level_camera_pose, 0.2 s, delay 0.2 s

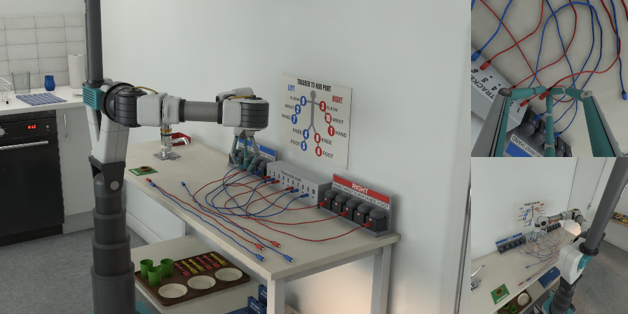R 40 736 2300, 3 99 12, -82 -4 57, 8, tips 0 -15 198, 5 5 198, -8 5 198. Base. Camera 838, 0 29 96, 100 0 0
R510684825503599512418496557008t500500500i500500500m500500500 B500500500

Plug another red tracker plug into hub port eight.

R535685802506599511426497568000t500512496i496490497m500494499
